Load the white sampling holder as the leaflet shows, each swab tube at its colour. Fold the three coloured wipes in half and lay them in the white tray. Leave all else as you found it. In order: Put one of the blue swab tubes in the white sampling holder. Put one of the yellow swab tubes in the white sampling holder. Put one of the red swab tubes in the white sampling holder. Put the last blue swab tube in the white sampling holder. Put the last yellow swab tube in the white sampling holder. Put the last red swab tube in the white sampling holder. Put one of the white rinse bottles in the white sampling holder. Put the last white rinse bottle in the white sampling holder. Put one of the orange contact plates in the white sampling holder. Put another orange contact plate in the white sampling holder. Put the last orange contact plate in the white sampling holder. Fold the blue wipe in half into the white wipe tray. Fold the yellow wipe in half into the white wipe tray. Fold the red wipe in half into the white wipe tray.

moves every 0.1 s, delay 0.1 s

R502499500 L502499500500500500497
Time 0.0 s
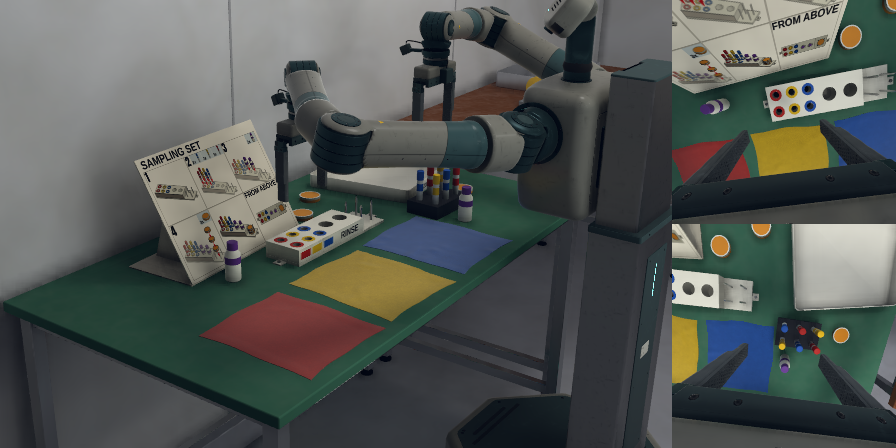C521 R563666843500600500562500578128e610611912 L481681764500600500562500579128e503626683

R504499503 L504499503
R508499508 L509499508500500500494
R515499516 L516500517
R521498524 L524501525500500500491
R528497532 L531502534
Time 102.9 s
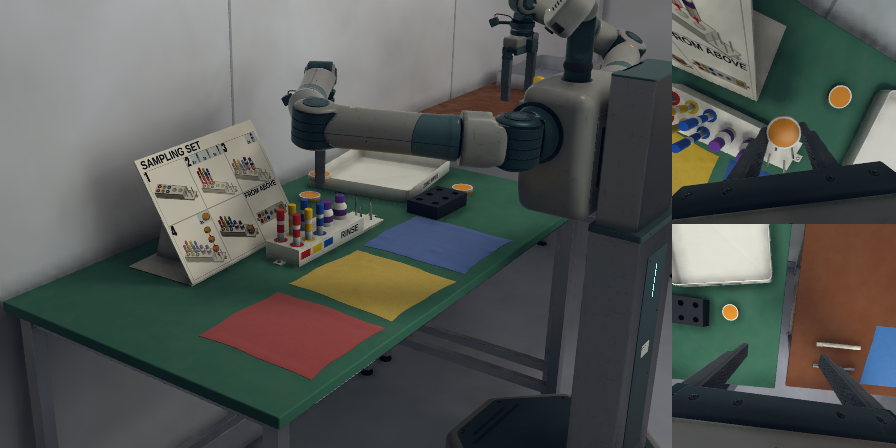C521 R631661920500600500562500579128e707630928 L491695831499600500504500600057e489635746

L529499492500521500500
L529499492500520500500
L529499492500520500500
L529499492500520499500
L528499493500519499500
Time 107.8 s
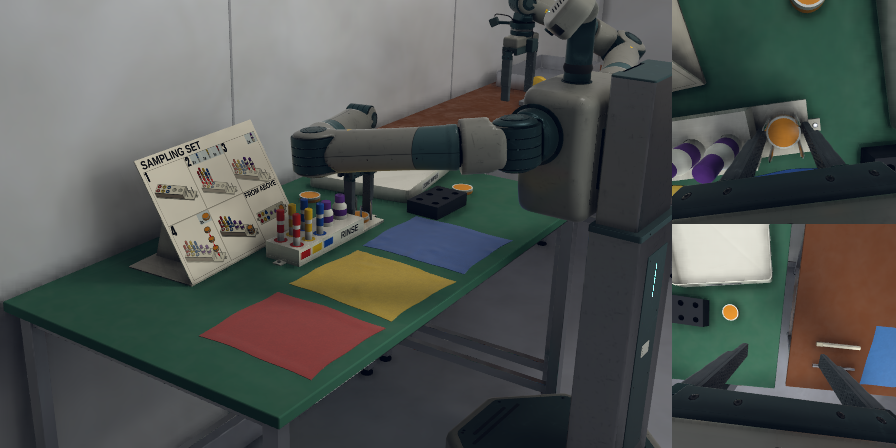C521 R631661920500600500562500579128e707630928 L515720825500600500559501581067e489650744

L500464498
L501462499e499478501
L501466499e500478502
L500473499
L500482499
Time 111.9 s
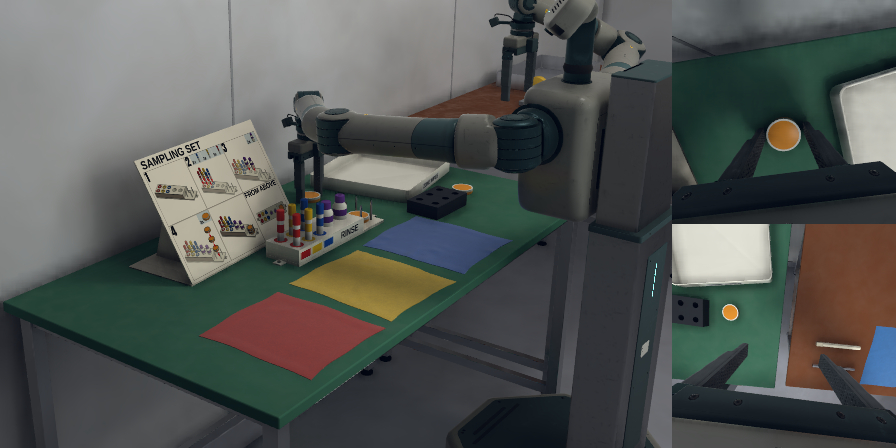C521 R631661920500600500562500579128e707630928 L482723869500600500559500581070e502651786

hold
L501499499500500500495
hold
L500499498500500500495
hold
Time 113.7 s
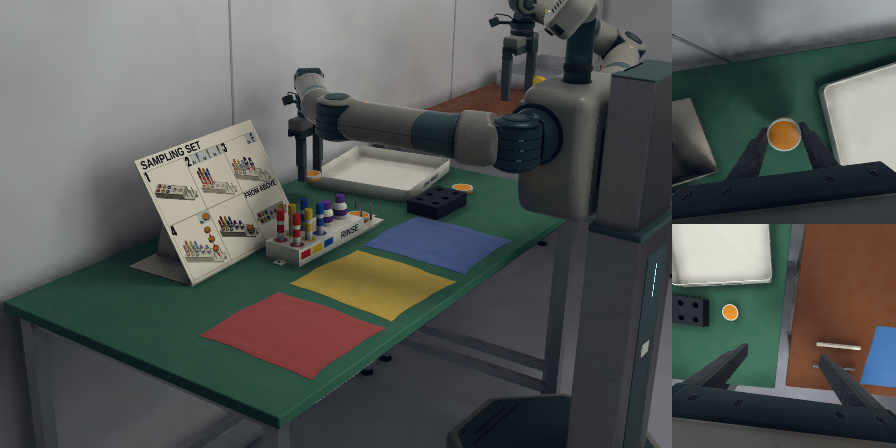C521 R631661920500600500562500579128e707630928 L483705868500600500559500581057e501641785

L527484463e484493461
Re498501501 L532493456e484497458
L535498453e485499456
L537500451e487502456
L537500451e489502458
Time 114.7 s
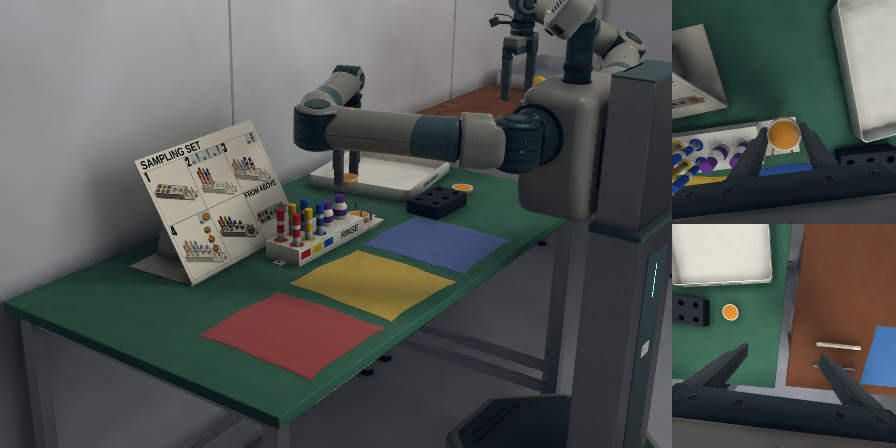C521 R631661920500600500562500579128e707630928 L508698834499600500559500581057e490637751

L517514478
L510517487
L505515494
L502510497
hold
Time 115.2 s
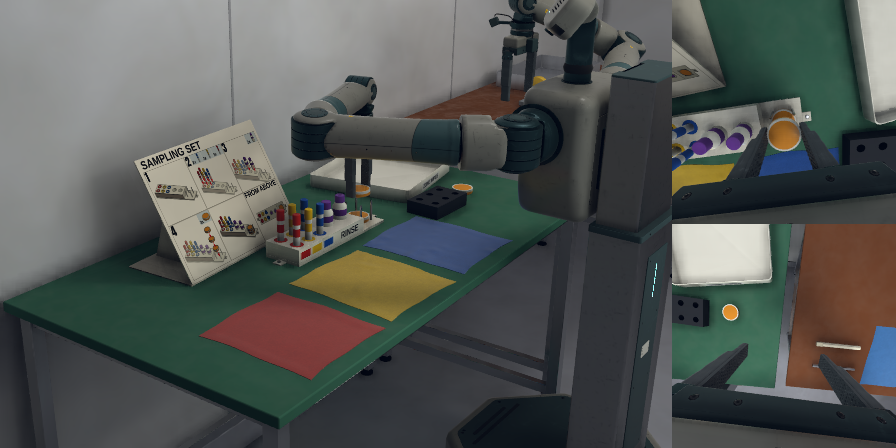C521 R631661920500600500562500579128e707630928 L515703826500600500559500581057e489641745

hold
hold
L499502499
L499504500
L499507500
L499508500
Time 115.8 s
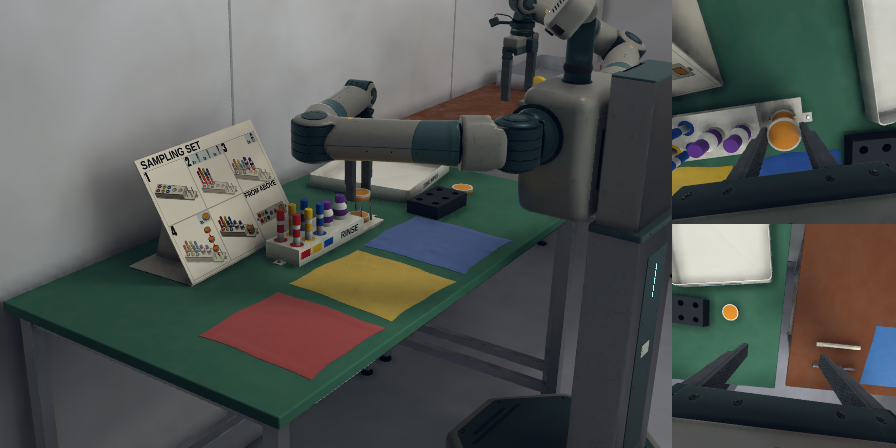C521 R631661920500600500562500579128e707630928 L515706826500600499559500581057e489642745

L500511499
L500512499
L501514498e500505500
L500514499
L500514499
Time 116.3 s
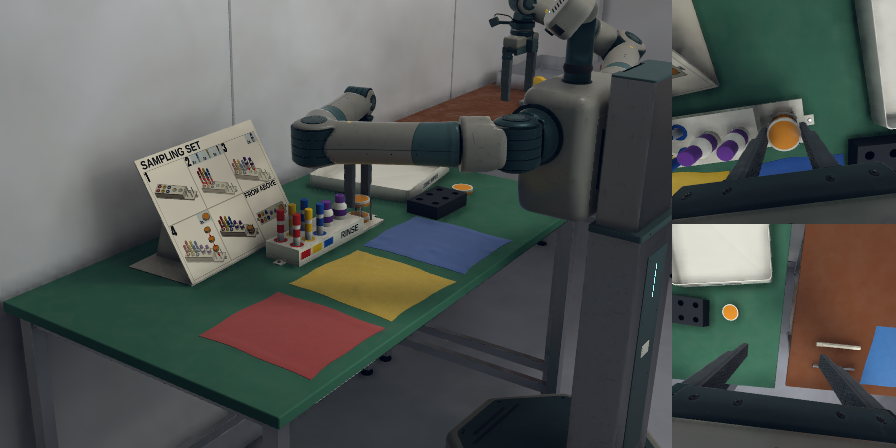C521 R631661920500600500562500579128e707630928 L515710826500600499559500581057e489645745

L500514499
L500513499
L500511499
L500507499
hold
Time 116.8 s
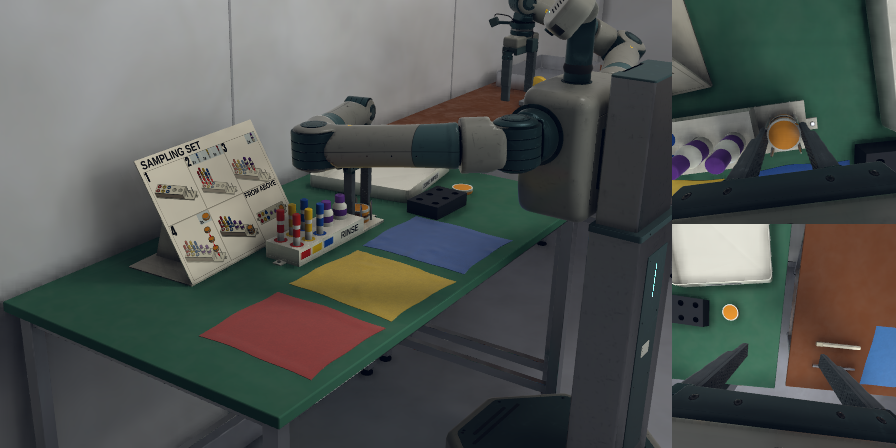C521 R631661920500600500562500579128e707630928 L514716826500600499559500581057e489647745

hold
hold
L501501498501500500510
hold
hold
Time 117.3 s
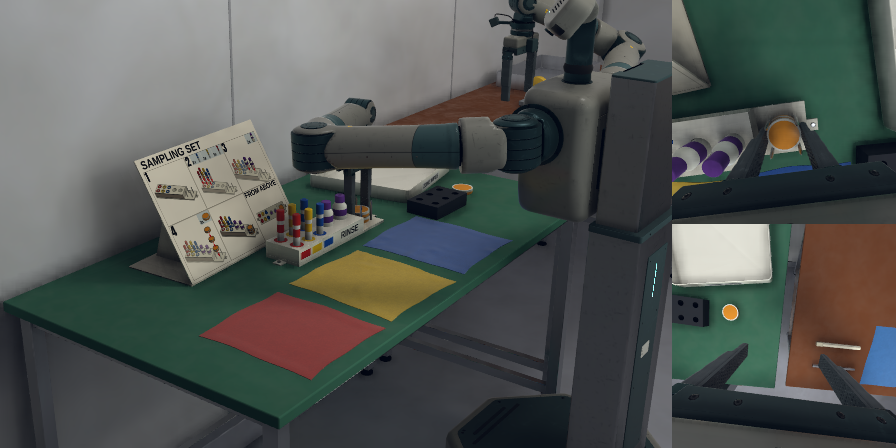C521 R631661920500600500562500579128e707630928 L515717826500600500559500581067e489648745

L500499499500500500500
L500495499
L500490499
L500482499
L500475499
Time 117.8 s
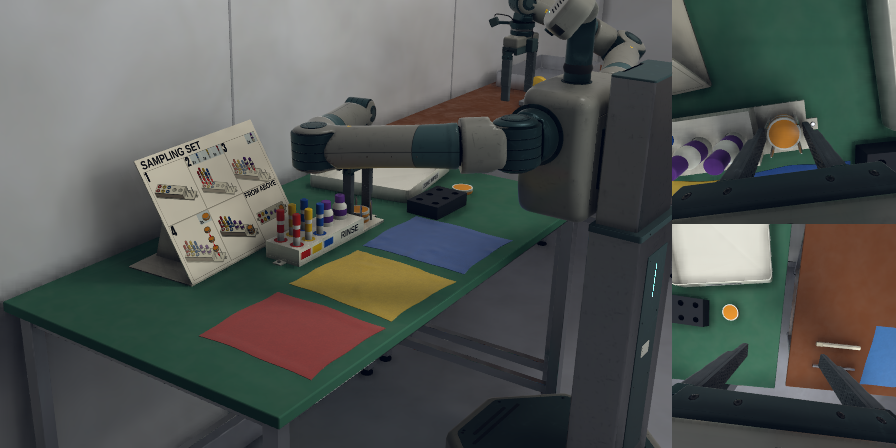C521 R631661920500600500562500579128e707630928 L515716826500600500559500581067e489647744

L500469499
L501467499
L500471499
L501477499
L500485499
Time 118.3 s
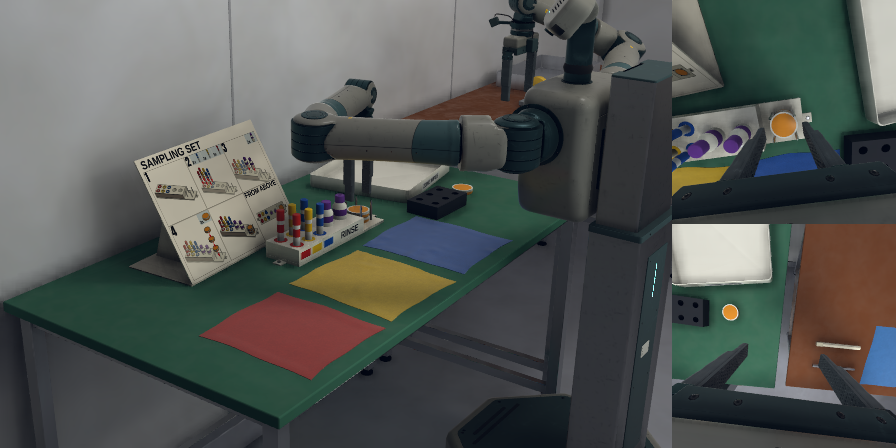C521 R631661920500600500562500579128e707630928 L515704826500600500559500581067e489641745

hold
L500496499
hold
hold
hold
L506499503
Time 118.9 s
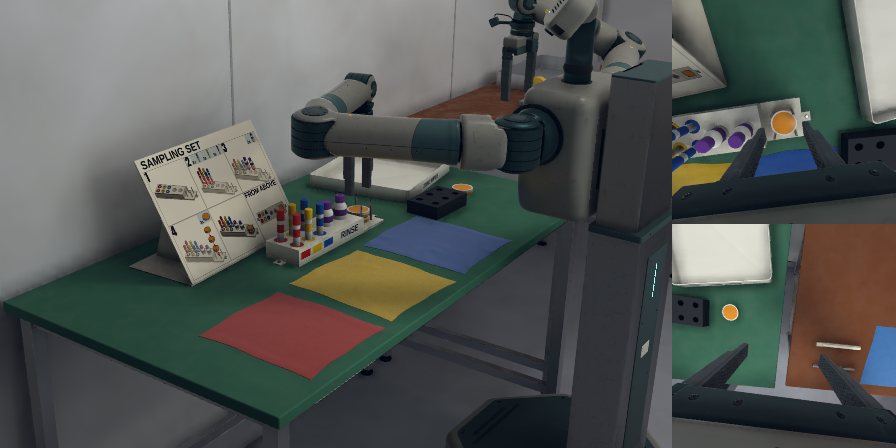C521 R631661920500600500562500579128e707630928 L515701826500600500559500581067e489639745

L512499508
L522499516
L529499523500500500503e505496534
L538498530
L543497535
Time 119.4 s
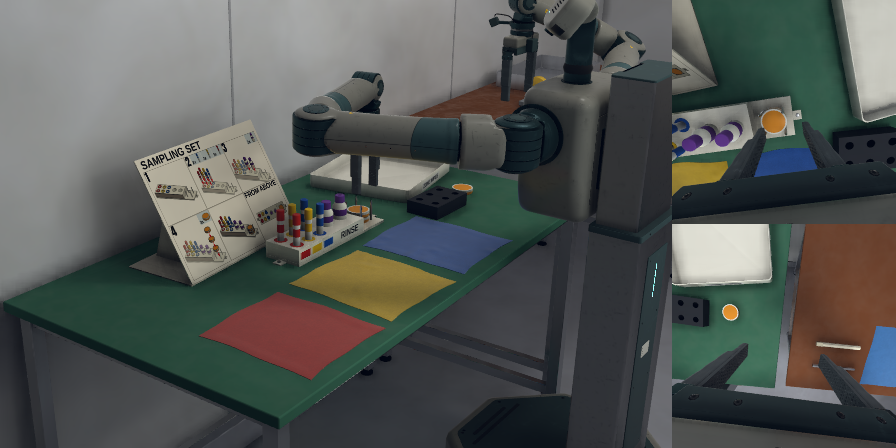C521 R631661920500600500562500579128e707630928 L520701830500600500559500581070e490639751

L548498537
L549498538500500500503
L549498538
L549497538
L549497538
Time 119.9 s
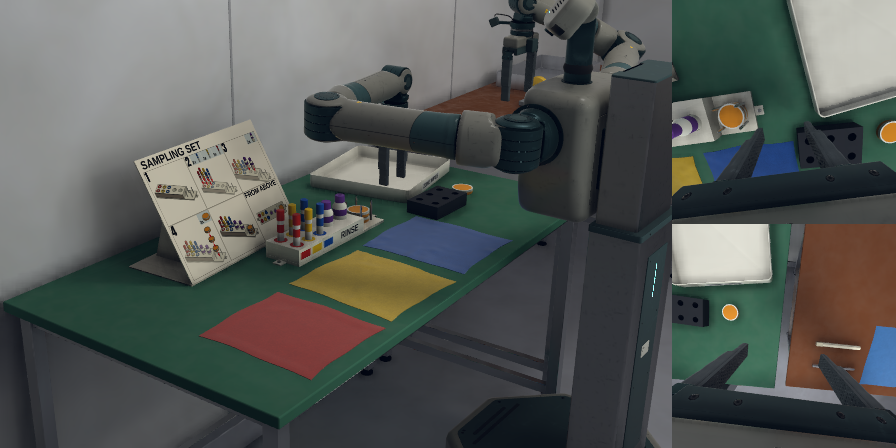C521 R631661920500600500562500579128e707630928 L540700846500600499559501581073e496638774

L549498539501500500503
L549498539e530496551
L549498539
L549497538
L549497538501500500503
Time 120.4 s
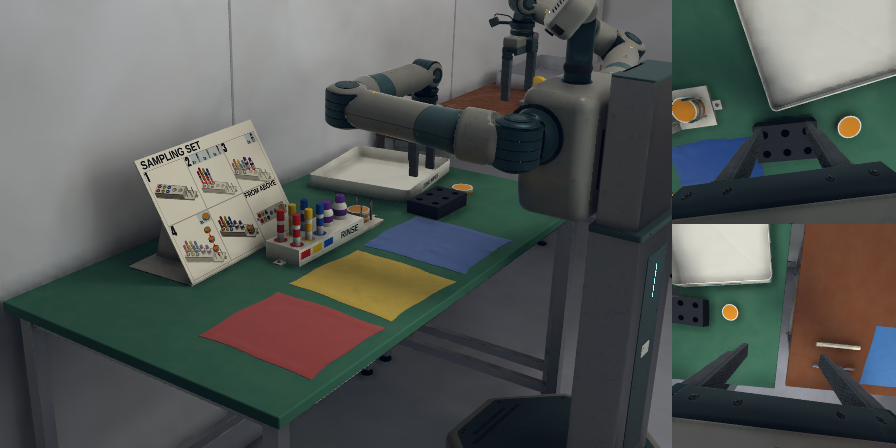C521 R631661920500600500562500579128e707630928 L561700863499600499559501581076e508636796

L548497538
L548498538
L545499535
L540502532
L531509524
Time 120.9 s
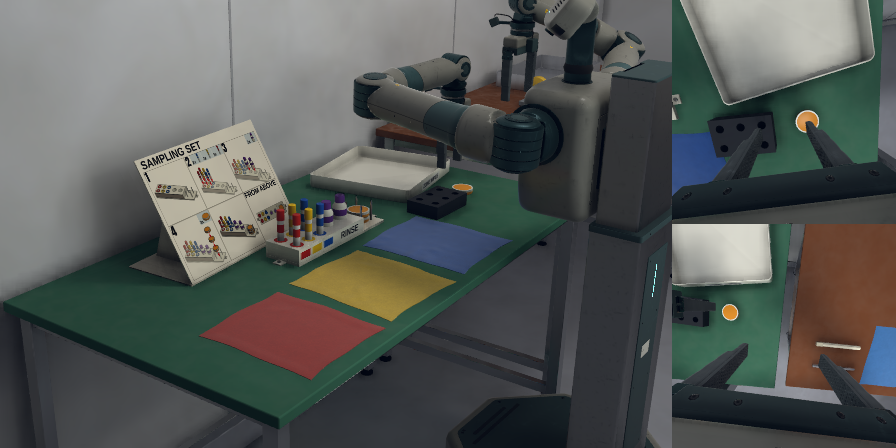C521 R631661920500600500562500579128e707630929 L581699879499600499558501581079e526636815

L522517517
L512524509e512512509
Re500500500 L506528503
L502530500
L501529499
